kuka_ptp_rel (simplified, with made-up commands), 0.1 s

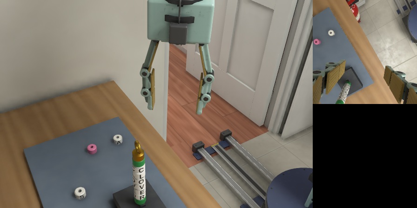R joints 10 30 105 1 44 118, 756 -120 1083, 2 1 -100, -78 62 -1, 97. Torso joints 158. Base. Camera 1093 364 1526, -40 -68 -61, -86 51 0

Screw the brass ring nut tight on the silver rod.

PTP_REL {A1 0.02, A2 -0.02, A3 0.06, A4 0.00, A5 -0.01, A6 -0.02}
